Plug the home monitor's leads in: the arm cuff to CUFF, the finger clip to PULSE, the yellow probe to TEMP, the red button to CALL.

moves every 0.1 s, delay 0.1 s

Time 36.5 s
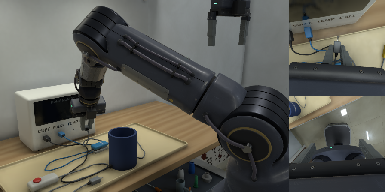C515 R562519455500600500590500544110e636464427 L446597479479590538587499550017e479509390

L490510503500486500500e504508516
L492510504500492500500
L495507503
L498506502500499501500
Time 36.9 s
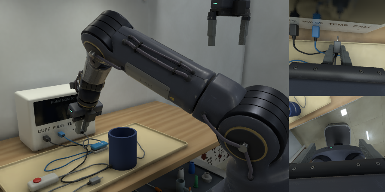C515 R562519455500600500590500544110e636464427 L441601481472590532574499567017e481511396

L500502501
hold
hold
hold
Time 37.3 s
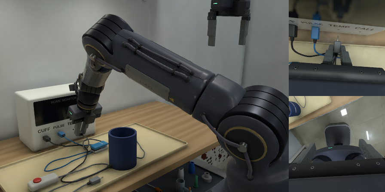C515 R562519455500600500590500544110e636464427 L441603482471590532573499568017e481513398

L499498501499500500500
L498498503
L497498504
L496499505
L495499505
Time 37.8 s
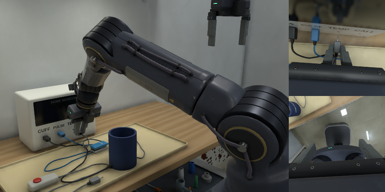C515 R562519455500600500590500544110e636464427 L440603483471590531573500568017e481514399

L496499505
L496498504
L497498504
hold
